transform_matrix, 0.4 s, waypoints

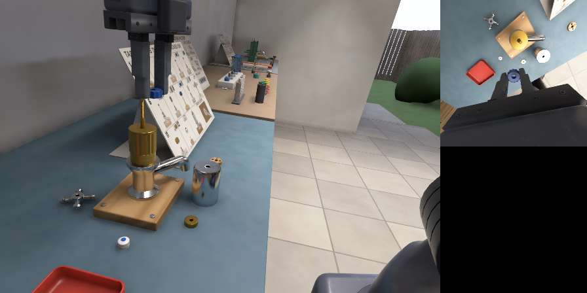R 418 -214 1102, 0 0 -100, -57 -82 0, 26. Camera 353 172 1194, -10 -90 -42, -99 6 11
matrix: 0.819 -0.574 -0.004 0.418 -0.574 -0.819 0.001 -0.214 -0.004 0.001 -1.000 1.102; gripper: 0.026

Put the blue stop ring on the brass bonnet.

matrix: 0.819 -0.574 -0.005 0.445 -0.574 -0.819 -0.001 -0.270 -0.004 0.004 -1.000 1.089; gripper: 0.000
